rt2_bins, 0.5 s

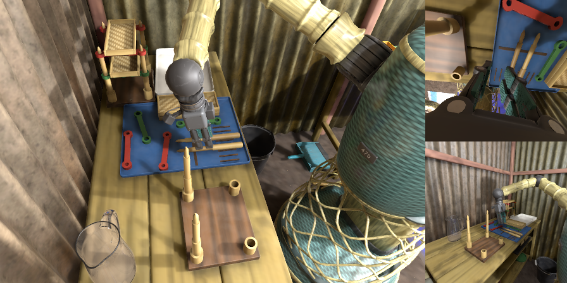R 576 -237 139, -21 -1 -98, -35 -93 8, 28. Camera 792 303 766, -28 -61 -74, -93 38 4

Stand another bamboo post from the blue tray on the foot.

0 120 95 116 163 190 150 191
